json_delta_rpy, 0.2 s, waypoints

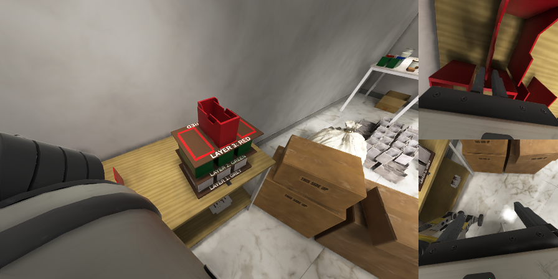R 267 -362 405, 37 14 -92, 36 -93 0, 110. L -37 730 112, 0 0 -100, 94 -34 0, 16. Base. Head 38 43. Camera 105 51 636, 58 45 -68, 62 -79 0

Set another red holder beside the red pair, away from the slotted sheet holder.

{"right": {"position": {"x": -0.5, "y": -0.5, "z": -0.2}, "rotation": {"roll": -0.1, "pitch": 0.1, "yaw": -0.6}}, "left": {"position": {"x": 0.0, "y": 0.0, "z": -20.0}, "rotation": {"roll": 0.1, "pitch": 0.0, "yaw": 0.0}}, "head": {"pan": -0.4, "tilt": -0.1}}
